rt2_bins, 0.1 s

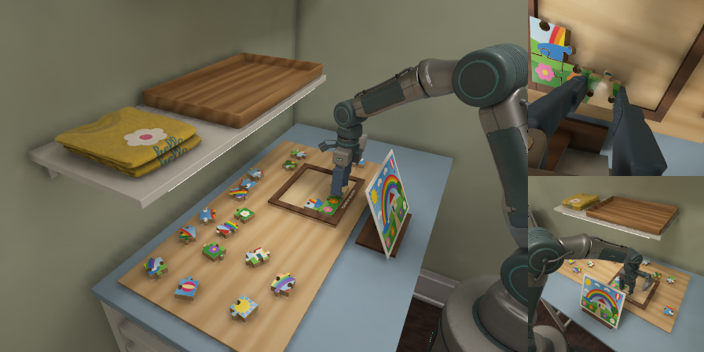R 574 -93 51, 0 0 -100, 25 -97 0, 44. Base. Camera 80 747 694, 60 -59 -54, -71 -71 -1

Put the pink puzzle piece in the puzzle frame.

0 128 128 127 129 128 128 158 128 128 128
